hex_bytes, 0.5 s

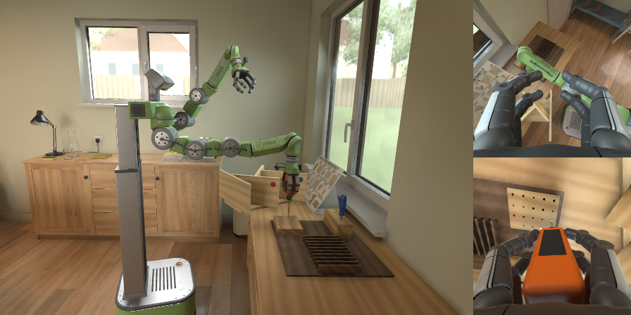R 280 446 1335, 0 100 0, -17 0 98, 35, tips 18 -25 145, 18 25 145, -18 26 146, -18 -24 145. L 52 -62 1442, 32 77 -56, -86 0 -50, 30, tips 18 22 147, 18 -23 147, -18 -23 146, -18 23 146. Base. Camera 1362, 0 20 98, 100 -1 0

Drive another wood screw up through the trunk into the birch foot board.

8037FC847800800800D7D80080080080080080080D7FE7FF8008008007FD8047FE800800800C29800800800800800800800800800800800800800800800
